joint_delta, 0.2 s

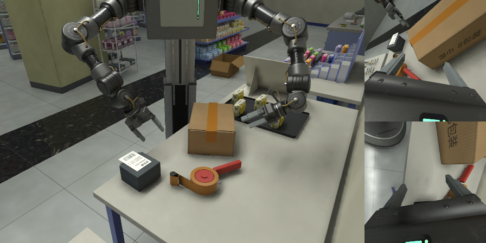R joints 70 35 -117 87 -22 7 -31, 495 -156 882, 3 57 -82, 17 81 56, 99. L joints 73 37 -131 58 -1 64 -3, 533 261 950, -20 -83 -52, -55 53 -64, 99. Torso joints 913. Base. Camera 1466 -81 1494, -87 5 -49, 6 100 0

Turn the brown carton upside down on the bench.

R485505483521558496371500 L466492487439583553373500 B500500500
